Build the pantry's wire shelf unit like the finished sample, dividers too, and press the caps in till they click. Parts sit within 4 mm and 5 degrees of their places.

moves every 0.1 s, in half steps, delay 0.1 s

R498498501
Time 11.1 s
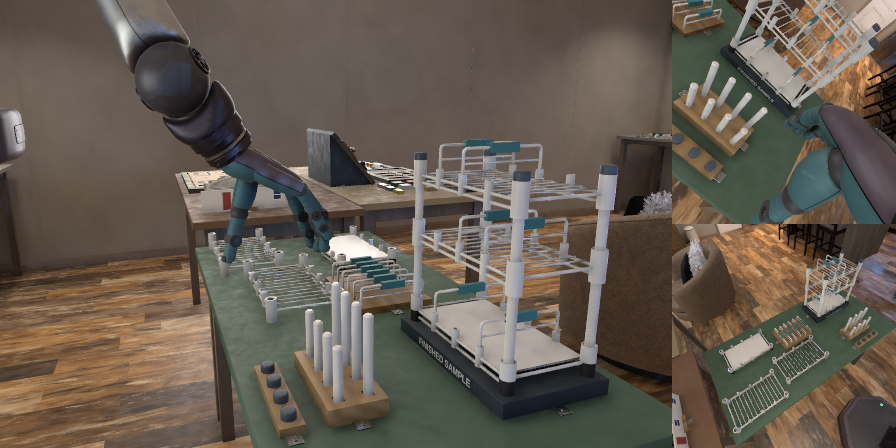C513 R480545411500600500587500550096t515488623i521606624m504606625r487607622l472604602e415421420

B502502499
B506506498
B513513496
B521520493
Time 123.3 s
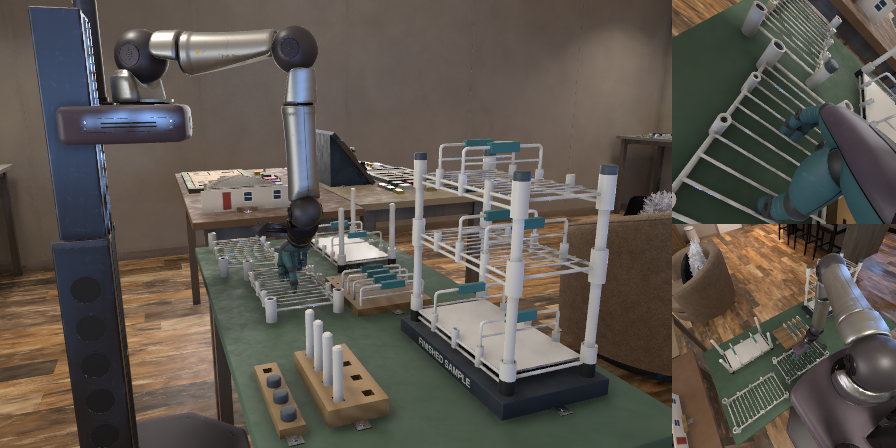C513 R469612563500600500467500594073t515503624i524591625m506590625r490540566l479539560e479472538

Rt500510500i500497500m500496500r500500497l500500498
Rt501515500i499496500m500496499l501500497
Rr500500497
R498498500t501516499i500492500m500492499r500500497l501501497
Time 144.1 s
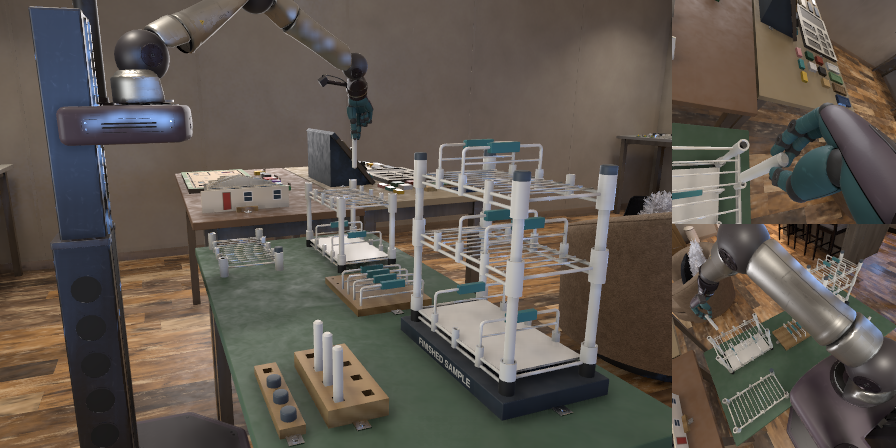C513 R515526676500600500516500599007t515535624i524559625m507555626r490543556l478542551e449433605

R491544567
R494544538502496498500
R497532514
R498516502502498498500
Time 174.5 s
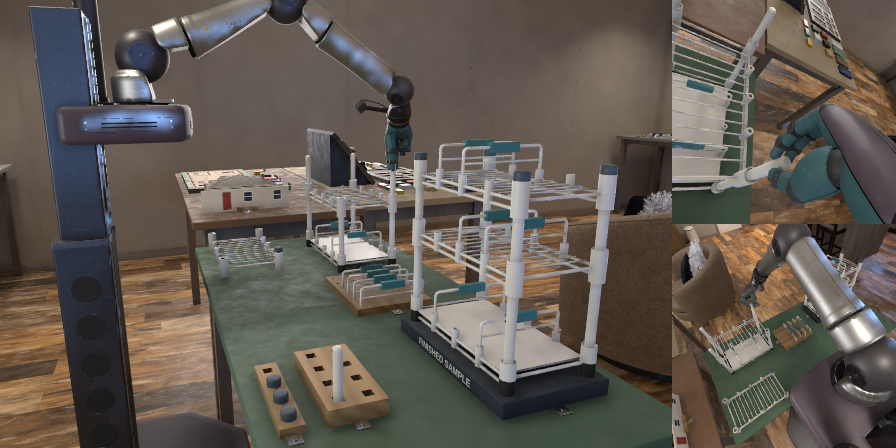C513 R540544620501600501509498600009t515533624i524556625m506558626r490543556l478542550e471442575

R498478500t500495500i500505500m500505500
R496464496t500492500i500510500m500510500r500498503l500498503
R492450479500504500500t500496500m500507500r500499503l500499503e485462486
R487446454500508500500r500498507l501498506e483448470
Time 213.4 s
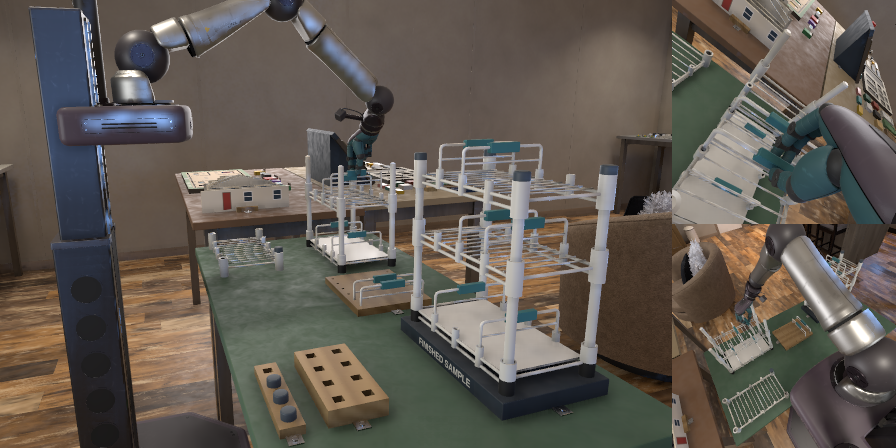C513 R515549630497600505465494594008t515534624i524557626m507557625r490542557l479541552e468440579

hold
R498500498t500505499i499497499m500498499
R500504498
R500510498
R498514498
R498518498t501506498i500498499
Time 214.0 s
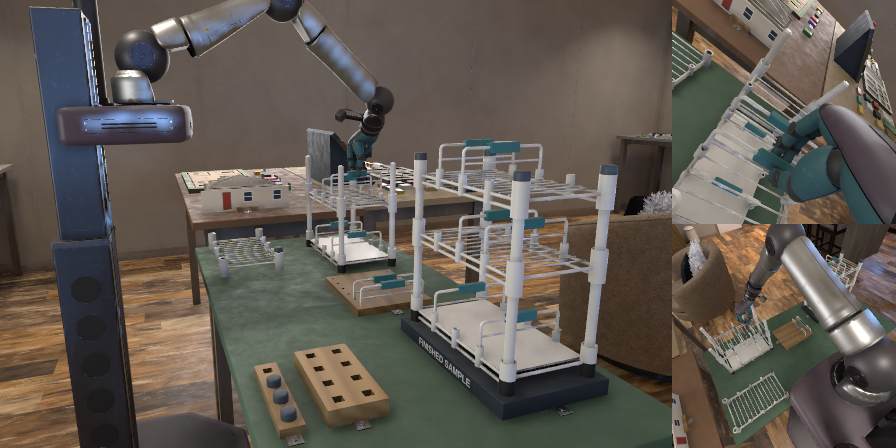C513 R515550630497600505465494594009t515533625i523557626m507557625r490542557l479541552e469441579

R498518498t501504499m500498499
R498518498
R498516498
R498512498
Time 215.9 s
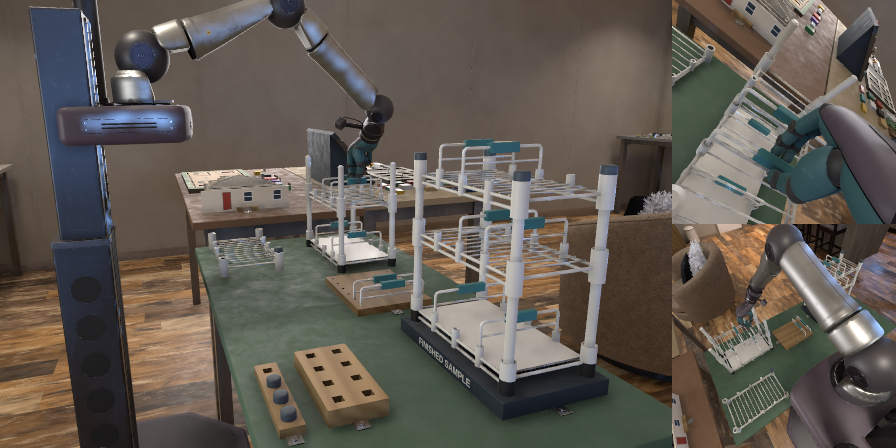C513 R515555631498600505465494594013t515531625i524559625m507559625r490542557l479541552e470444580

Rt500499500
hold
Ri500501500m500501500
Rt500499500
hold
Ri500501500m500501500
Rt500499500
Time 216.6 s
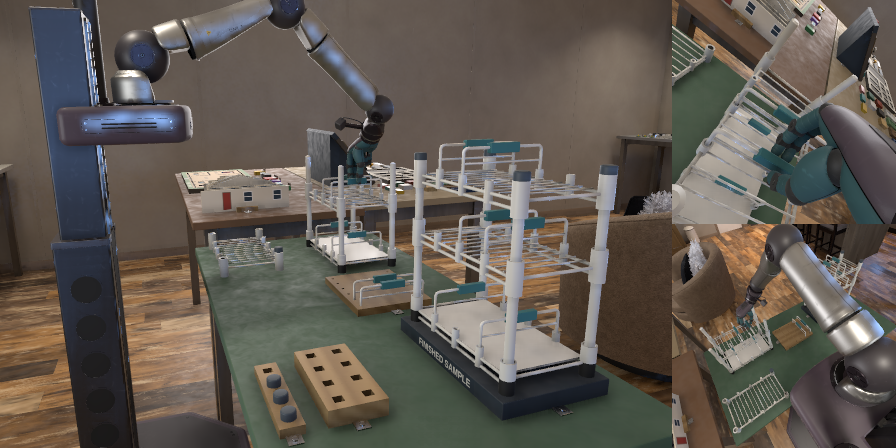C513 R515555631498600505465494594016t515530625i524561625m507561625r490542557l479541552e470444580

Rt500497500i500506500m499506500r500498510l500498505
hold
Rr500499507
Rl500500502
Rl500500502
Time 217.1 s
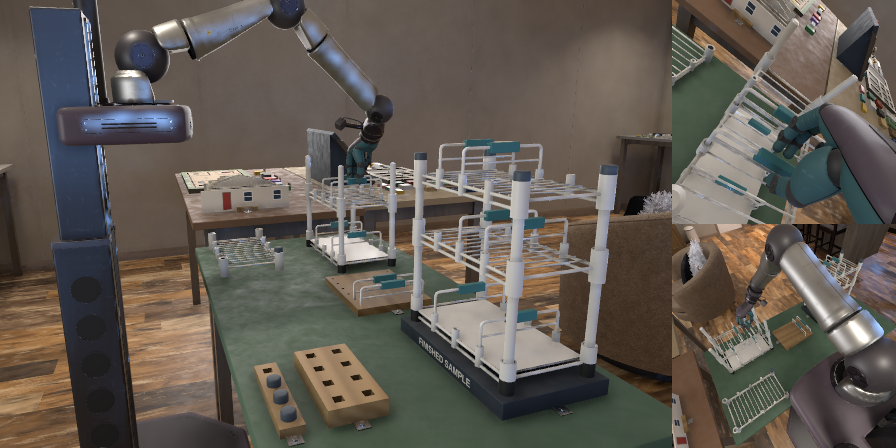C513 R515555631497600505465494594025t515527625i524566625m506567625r490540566l478539557e470444580

hold
Rl500500502
Rl501500501
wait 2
Rt500489500i500511500m500511500
R498496498t500477500i500523500m500523500
Rt500478500i500522500m500522500
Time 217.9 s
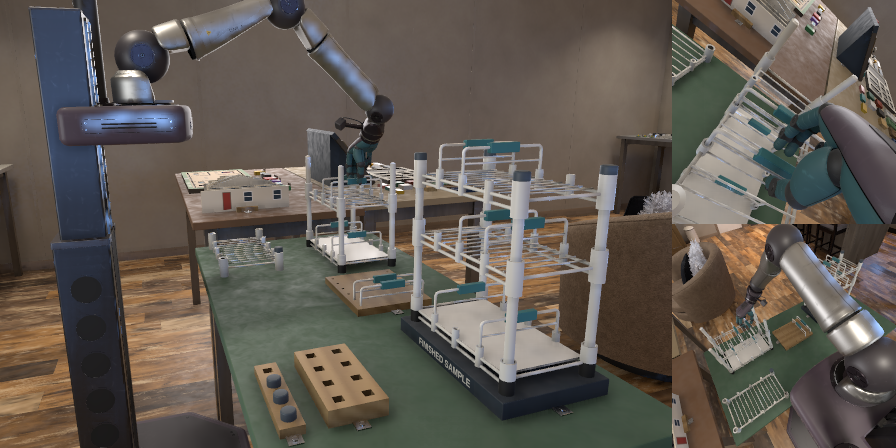C513 R515555631497600505465494594037t515521625i524573626m506573625r490540566l479539559e470444580

hold
hold
hold
hold
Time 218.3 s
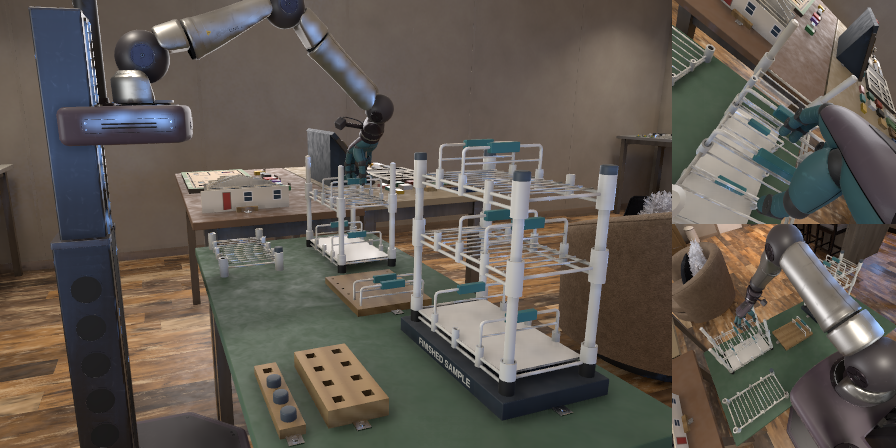C513 R515555631497600505465494594074t515503625i524591626m506591625r490540566l479539559e470444580

R498496498
R498488498
R498474498
R494454499
R484434500
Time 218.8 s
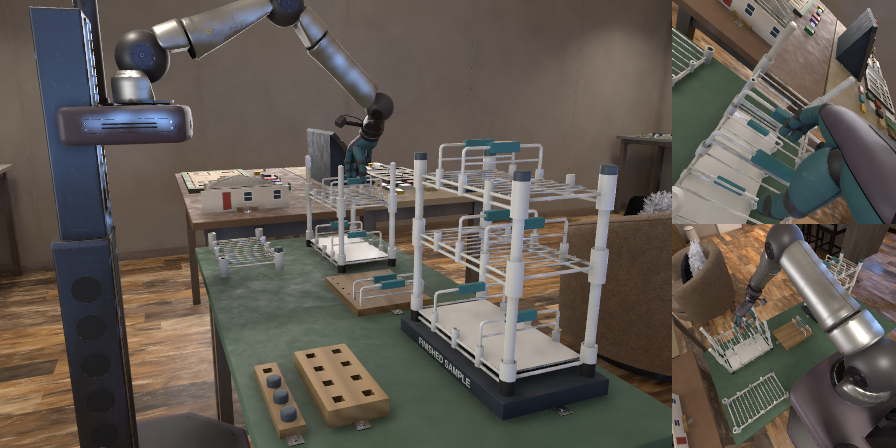C513 R515553631498600505465495594074t515502625i524591626m506591625r490540566l479539559e469443580

R457424503e468428495
R423428508e454412493
R390444512498500500500e446408494
R370464514
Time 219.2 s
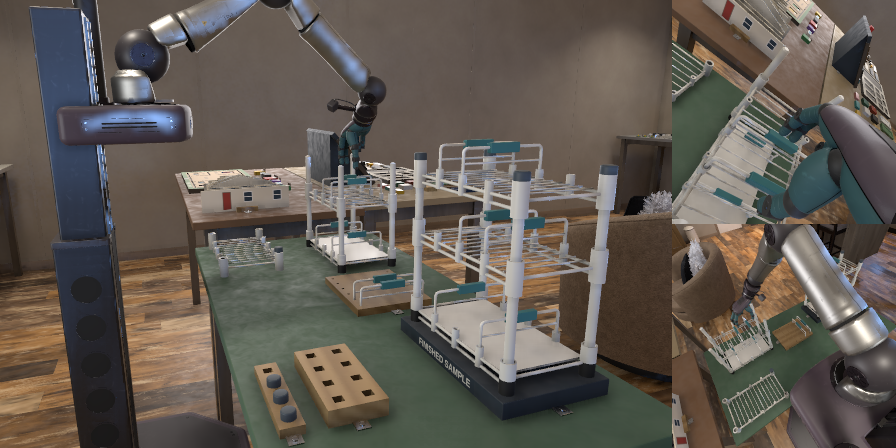C513 R508542632498600505465494594074t515502625i524591626m506591625r490540566l479539559e465433579

R360480515
R356492515
R356498515498500500500
R353500516
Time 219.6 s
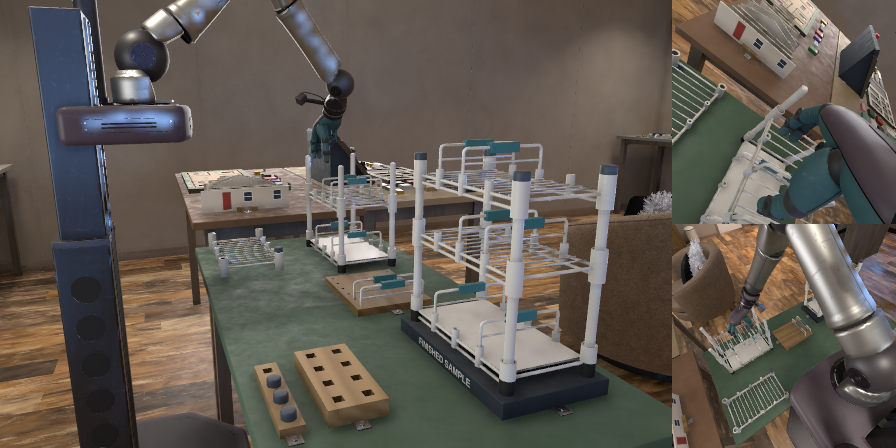C513 R486539634498600504465495594074t515502625i524591626m506591625r490540566l479539559e456420579

R356502515e462460496
R353502516498500500500e466466494
R356508515
R358516515
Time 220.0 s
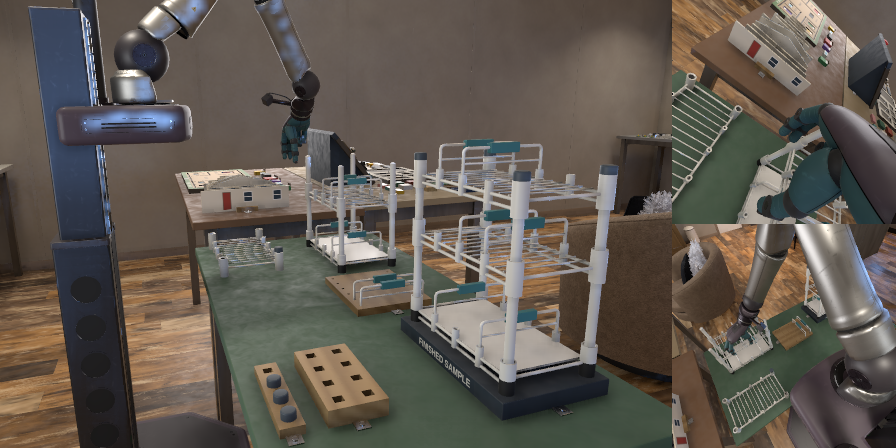C513 R464539637499600503466497594074t515502625i524591626m506591625r490540566l479539559e449413578

R364534514498500500500
R376558513
R392580509498502500500
R411596505e569590528
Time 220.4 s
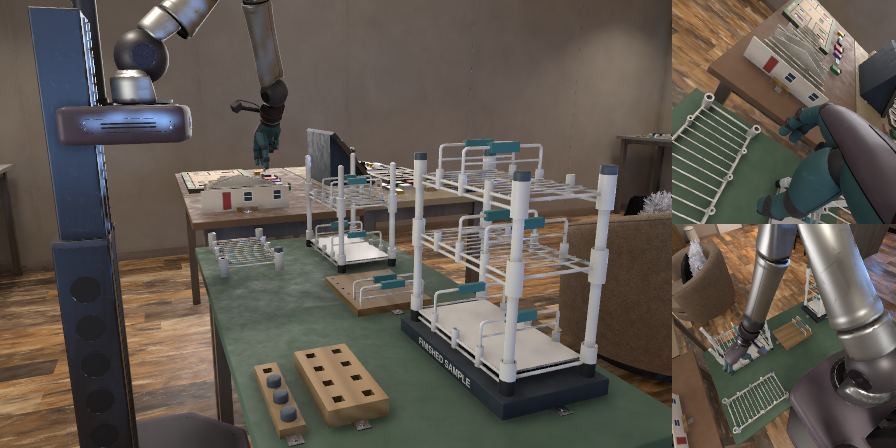C513 R443545640499600502466498594074t515502625i524591626m506591625r490540566l479539559e449413578

R427606502e536588574
R441618502498500500500
R453628503498500498500
R466636502
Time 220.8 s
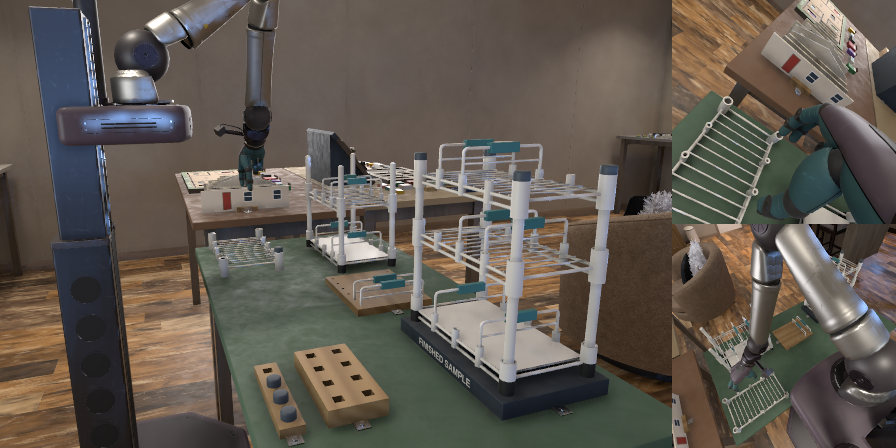C513 R431562641498600501467498594074t515502625i524591626m506591625r490540566l479539559e457427587

R476640499
R482640498
R486636499498500498500
R490624499
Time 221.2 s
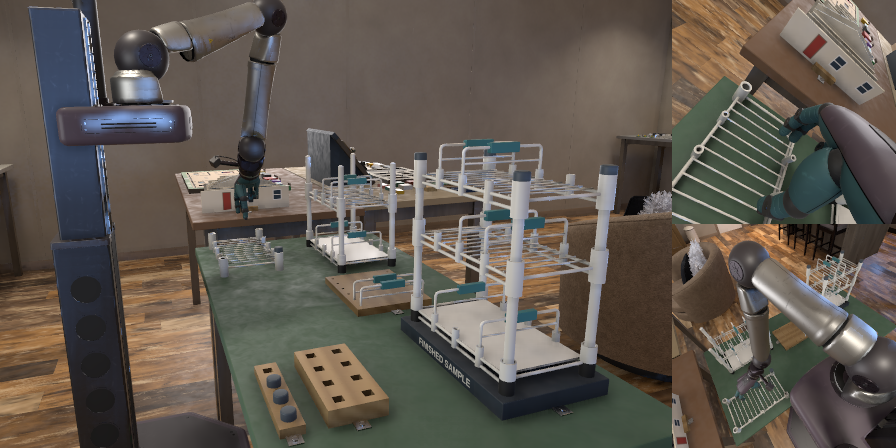C513 R427585642499600501467499594074t515502625i524591626m506591625r490540566l479539559e457445603

R492606497
R496582496500500498500
R498558496
R498532498
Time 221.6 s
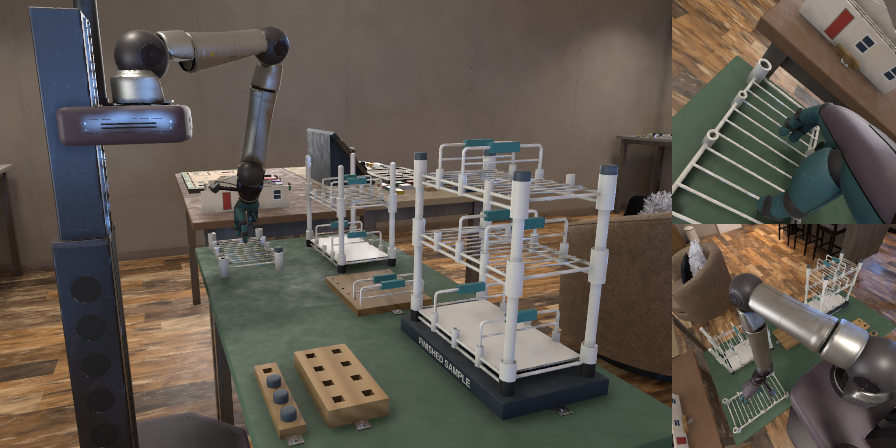C513 R426601642499600500467500594074t515502625i524591626m506591625r490540566l479539559e457463610

hold
hold
R498500498
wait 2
R498504500
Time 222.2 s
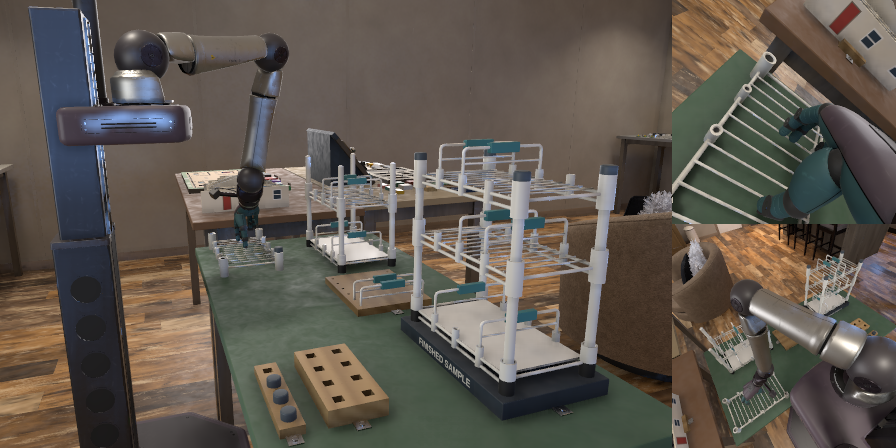C513 R426604642500600500467500594074t515502625i524591626m506591625r490540566l479539559e457467610

R498510500
R498518500
R498524498
R500524498
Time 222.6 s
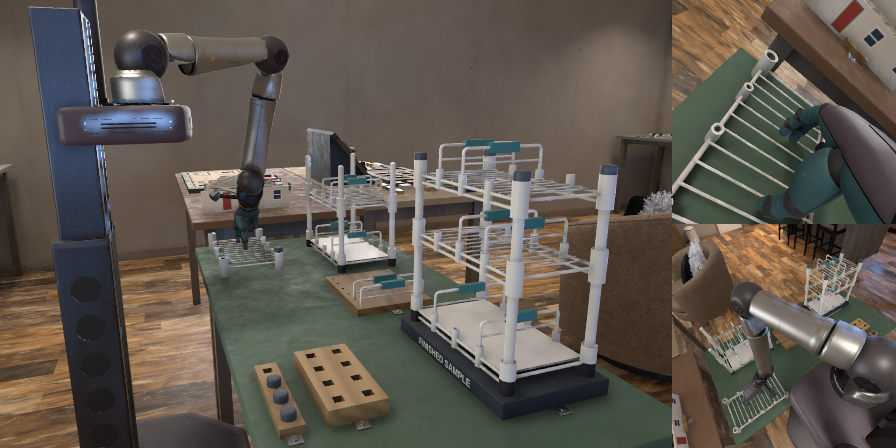C513 R426606642500600500467500594074t515502625i524591626m506591625r490540566l479539559e457469611

R498524498
R500520498
R500516498
R498510498
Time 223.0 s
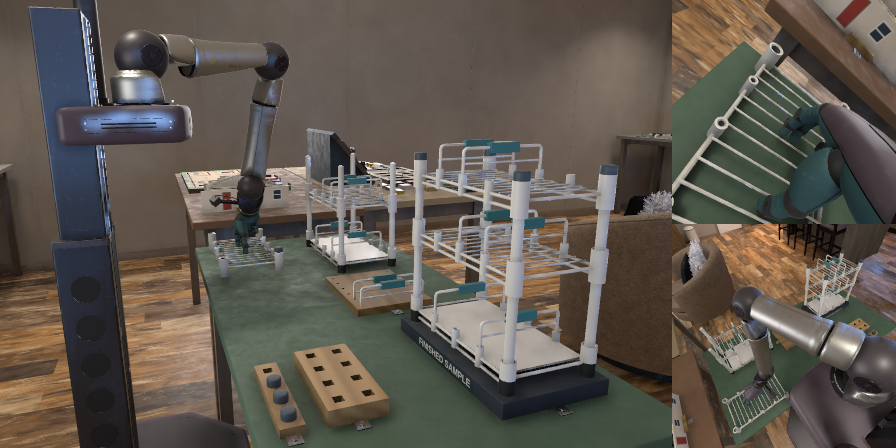C513 R426610642500600500467500594074t515502625i524591626m506591625r490540566l479539559e457473611

hold
hold
Ri500499500m500498500
Rt500510500i500489500m500489500
R500500498m500489500
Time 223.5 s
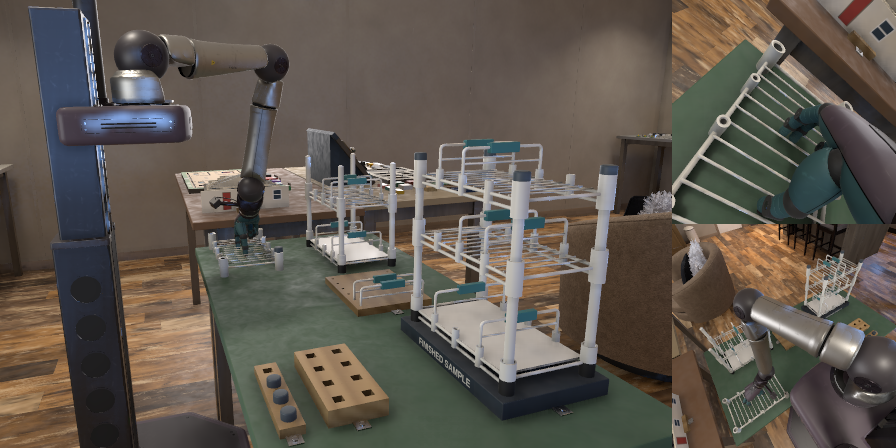C513 R426611642500600500467500594072t515503625i524590626m506589625r490540566l479539559e457474611

Rt500498500i500501500m500499500
Rt500505500i500502500m500500499r500500499
Rt501512500i499498500m500497499r500500497l500500497
Rt501515500i499494500m500494499
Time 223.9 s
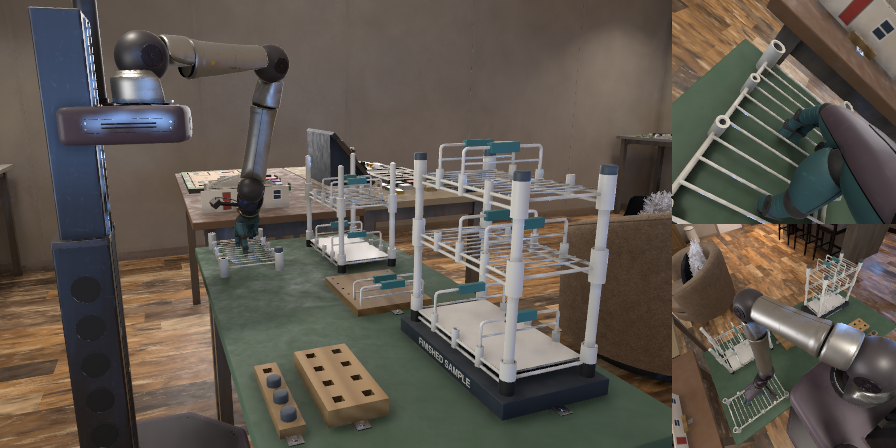C513 R426611642500600500467500594069t515504625i524588626m507587625r490540565l479539559e457474611

Rr500500497
Rt500514500i500492500m499491500r500500497l501501498
Rm499491499l501501498
Ri500493500r500500497l501501498
Rm500492499l500500498
Rr500501497l500500498
hold
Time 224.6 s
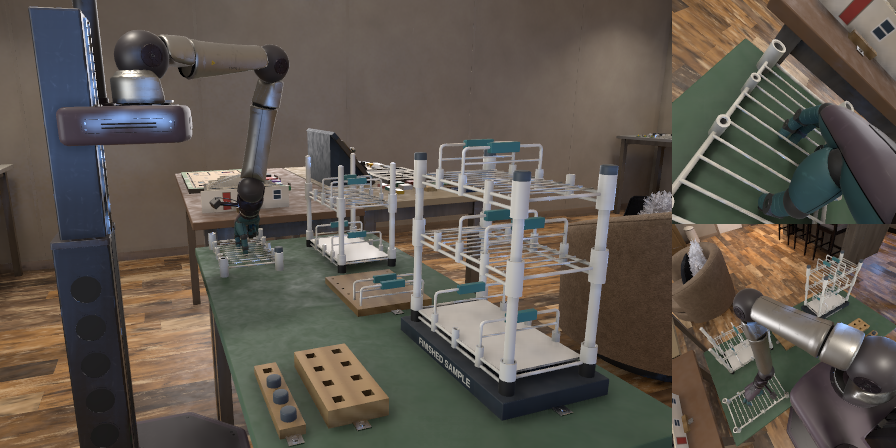C513 R426612642500600500467500594066t515505625i524586626m506586625r490540560l479540554e457474611

Rr500501498l500501498
R498496498
R498494498
R498488498r499501499
R498482498
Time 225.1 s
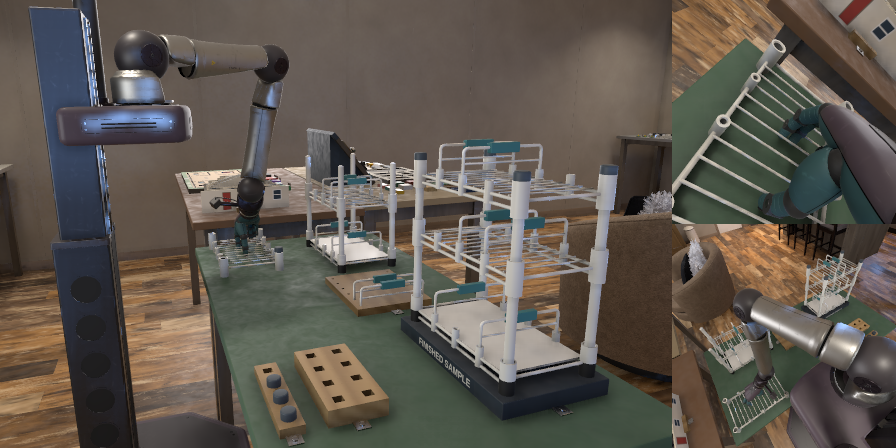C513 R426611642500600500467500594066t515505625i524586626m506586625r490541557l478541551e457474611

R500474498
R500468498r500502499
R498456498
R500442498
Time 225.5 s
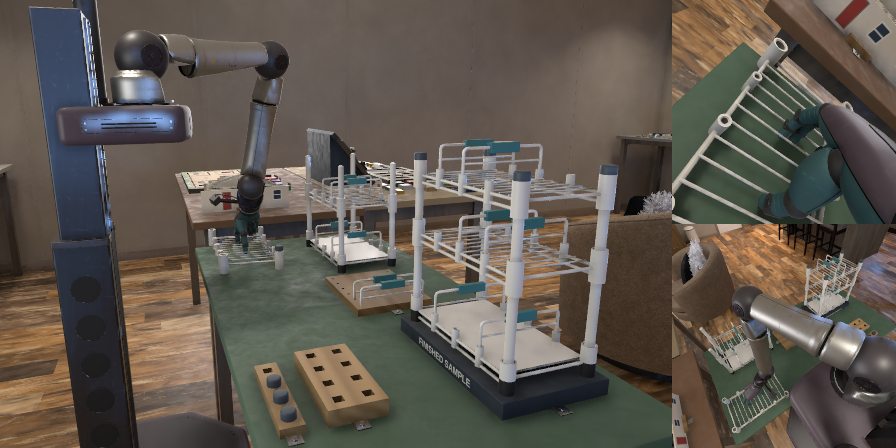C513 R426609642500600500467500594066t515505625i524586626m506586625r490542556l478541551e457471611

R498426498
R502412496
R502394496
R507380495
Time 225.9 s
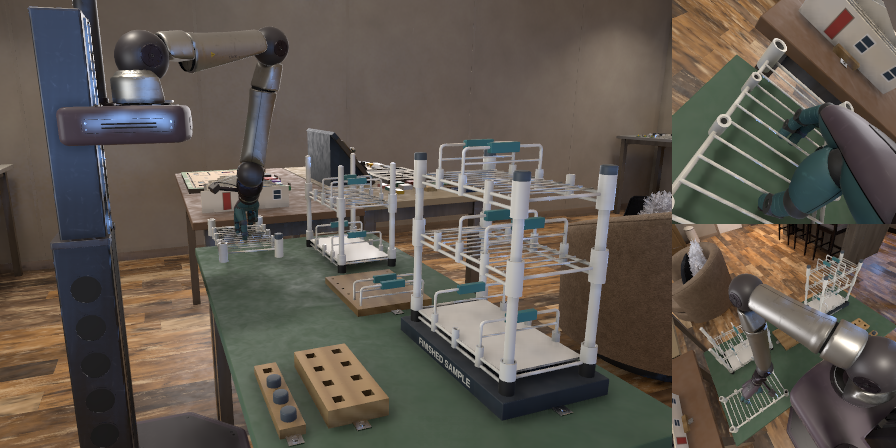C513 R426599642500600500467500594066t515505625i524586626m506586625r490543556l478541551e457461610

R511366491
R516360486
R520356482e493370413
R526358479
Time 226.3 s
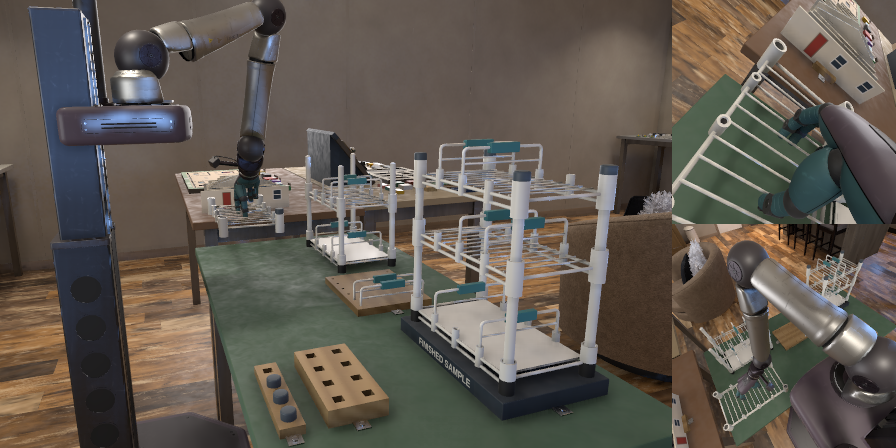C513 R428579641500600500467500594066t515505625i524586626m506586625r490543556l478541551e456442602

R533366475
R539378472e513418359
R550388467e493424377
R565396461500500498500e457412415
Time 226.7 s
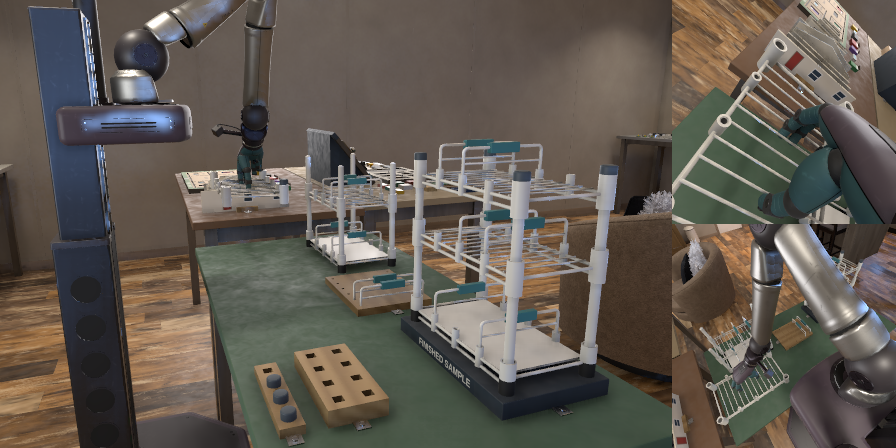C513 R432558638500600500467500594066t515505625i524586626m506586625r490543556l478541551e457424584

R580404452
R591418439498498500500
R604434433
R616446432
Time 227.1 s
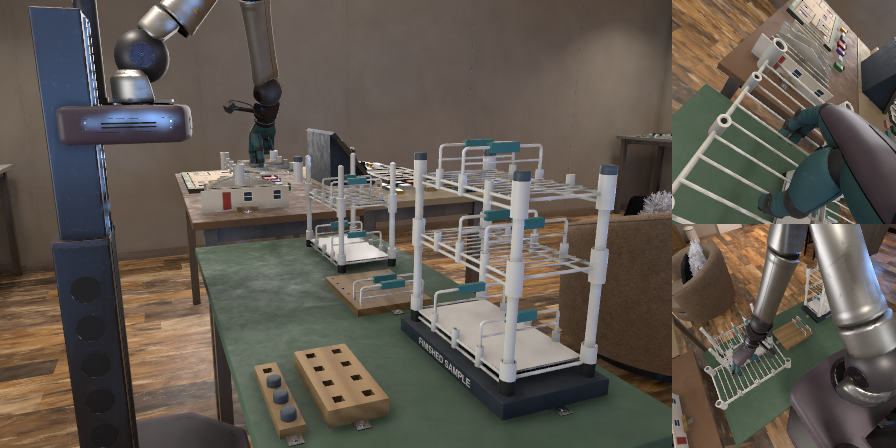C513 R444542632501600501467500594066t515505625i524586626m506586625r490543556l478541551e449410573

R623454441
R629458458
R633458478
R632458504500498500500e523522511
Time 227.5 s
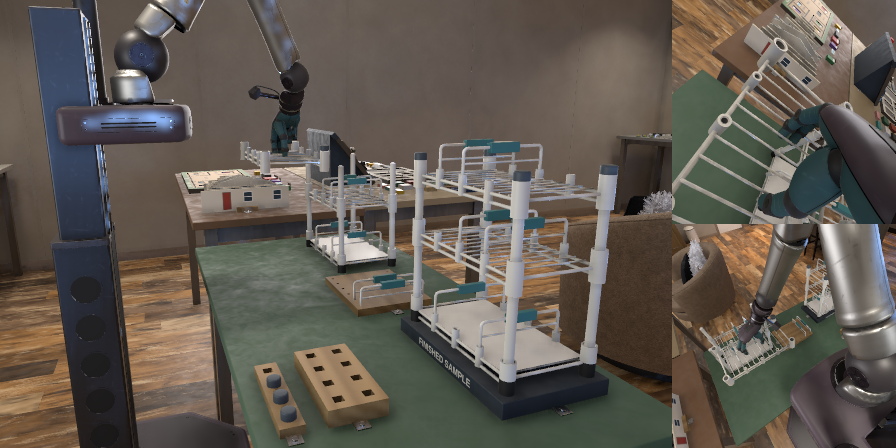C513 R463535623500600500466500594066t515505625i524586626m506586625r490543556l478541551e444406571

R630458530e528530521
R621460557e531538531
R613462574e532544544
R601466585e533550550
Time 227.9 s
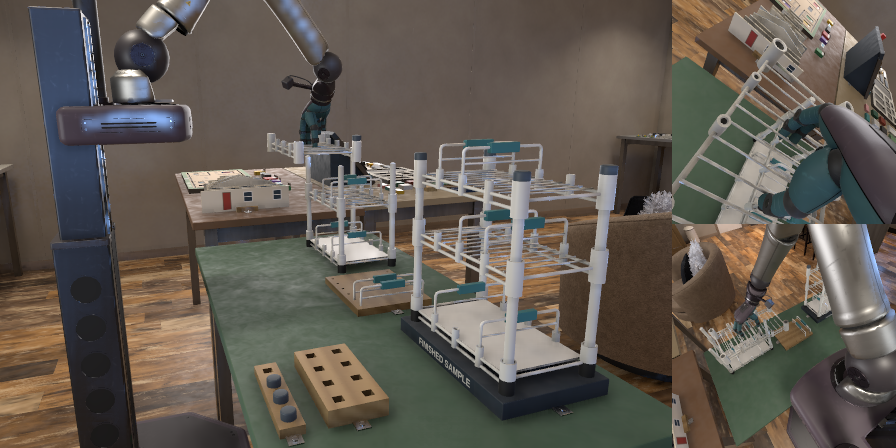C513 R484529626500600500465500594066t515505625i524586626m506586625r490543556l478541551e448410573

R593472588e533556552
R582484581e535562550
R571498572e534564544
R556514556
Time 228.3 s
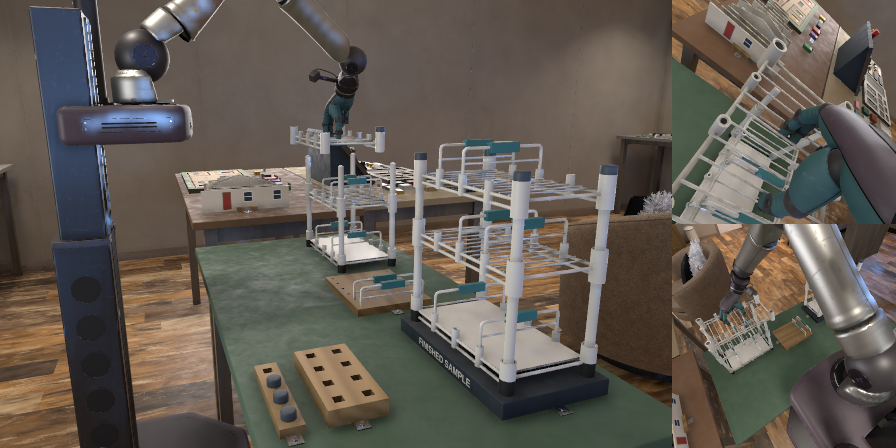C513 R500525639499600500465500594066t515505625i524586626m506586625r490543556l478541551e453418581

R540526540
R524530523
R511528511
hold
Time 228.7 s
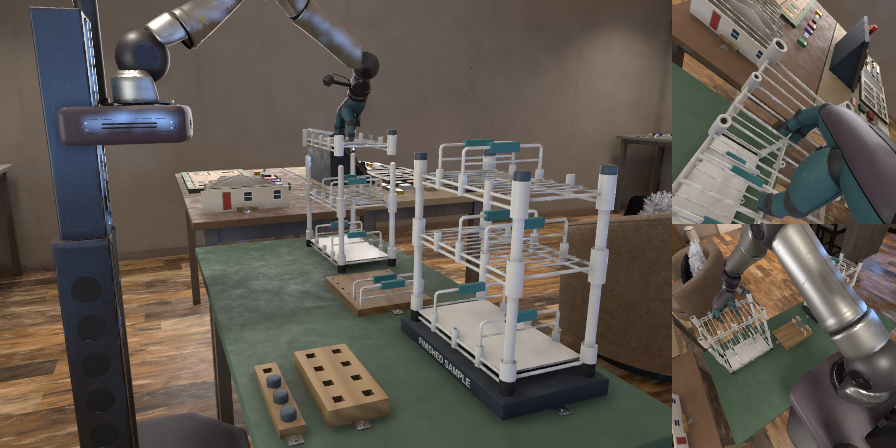C513 R508528648499600500465500594066t515505625i524586626m506586625r490543556l478541551e458427586

R500506498
Rt499515500
hold
hold
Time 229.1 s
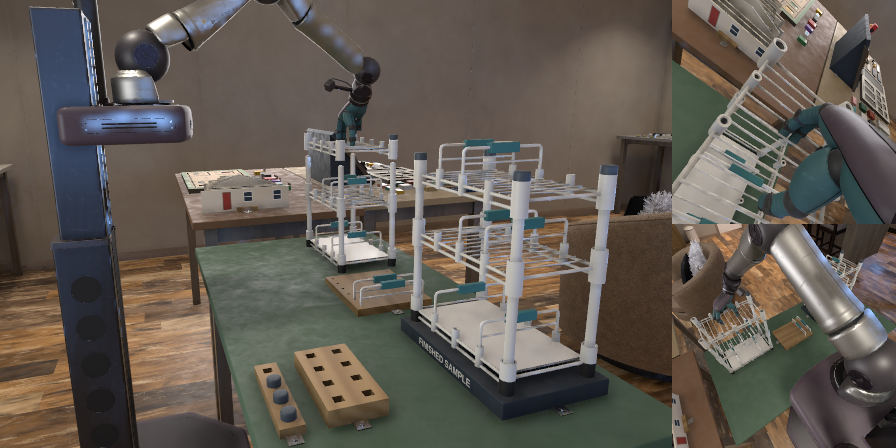C513 R508531648500600500465500594066t515505625i524586626m506586625r490543556l478541551e459429587

R498496498t500515499l501499502
hold
hold
Rl501499501
